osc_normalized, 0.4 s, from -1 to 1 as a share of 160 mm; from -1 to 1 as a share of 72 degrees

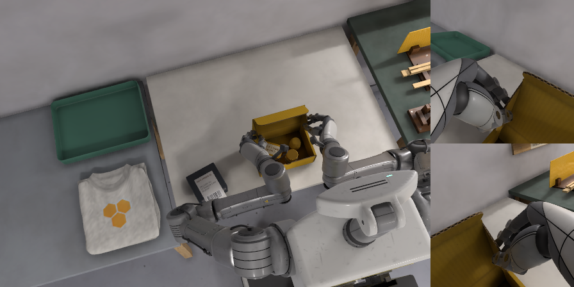R 497 -97 179, 59 41 -69, 59 -80 3, 7, tips 17 43 134, 25 70 138, 7 62 137, -11 47 60. L 498 90 181, 59 -42 -69, -60 -80 -3, 5, tips 17 -42 134, 25 -68 138, 6 -60 136, -11 -47 60. Base. Camera -36 299 1561, 37 -4 -93, -26 -96 -6

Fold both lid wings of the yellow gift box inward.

[0.002, 0.000, -0.001, 0.000, 0.000, 0.000, 1.00, -0.001, -0.037, 0.003, 0.001, 0.037, 0.001, 0.002, 0.027, 0.004, 0.000, 0.000, 0.000, 0.002, 0.000, -0.001, 0.000, 0.000, 0.000, 1.00, -0.003, 0.042, 0.004, 0.002, -0.034, 0.000, 0.000, -0.027, 0.003, 0.000, 0.000, 0.000, 0.000, 0.000, 0.000]
